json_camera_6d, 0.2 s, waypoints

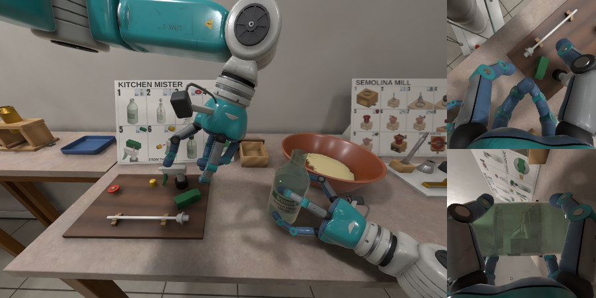R 146 103 335, -69 -35 63, -50 86 -7, 92, tips 0 -54 123, 54 0 123, 0 52 123, -52 0 123. L -35 39 270, -36 88 31, -93 -29 -24, 38, tips 0 63 123, 20 0 123, 0 11 104, -20 0 123. Base. Head 26 31. Camera 330, 0 -86 -52
{"right": {"position": [0.146, 0.103, 0.335], "rotation": [0.521, 0.369, 0.770, -0.504, 0.861, -0.071], "gripper": 0.092, "thumb": [0.000, -0.054, 0.123], "index": [0.054, 0.000, 0.123], "middle": [0.000, 0.052, 0.123], "ring": [-0.052, 0.000, 0.123]}, "left": {"position": [-0.035, 0.039, 0.270], "rotation": [0.126, 0.375, -0.919, -0.926, -0.288, -0.244], "gripper": 0.038, "thumb": [0.000, 0.063, 0.123], "index": [0.020, 0.000, 0.123], "middle": [0.000, 0.011, 0.104], "ring": [-0.020, 0.000, 0.123]}, "base": [0.000, 0.000, 0.000], "head": [0.453, 0.541]}

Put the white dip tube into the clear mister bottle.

{"right": {"position": [0.146, 0.103, 0.335], "rotation": [0.521, 0.369, 0.770, -0.505, 0.860, -0.072], "gripper": 0.077, "thumb": [0.000, -0.015, 0.114], "index": [-0.002, 0.000, 0.104], "middle": [0.000, -0.003, 0.103], "ring": [0.003, 0.000, 0.103]}, "left": {"position": [-0.045, 0.083, 0.294], "rotation": [0.056, 0.476, -0.878, -0.858, -0.427, -0.286], "gripper": 0.038, "thumb": [0.000, 0.062, 0.123], "index": [0.020, 0.000, 0.123], "middle": [0.000, 0.012, 0.104], "ring": [-0.020, 0.000, 0.123]}, "base": [0.000, 0.000, 0.000], "head": [0.450, 0.541]}
